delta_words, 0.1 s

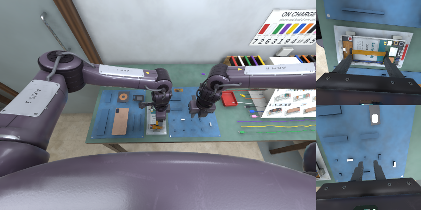R 202 600 276, 0 100 0, 100 0 2, 27. L 13 629 284, 0 100 0, -1 0 100, 86. Base. Head 0 60. Camera 659, 0 87 49, 100 0 0

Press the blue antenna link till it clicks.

R right 0 L down 6 B500500500
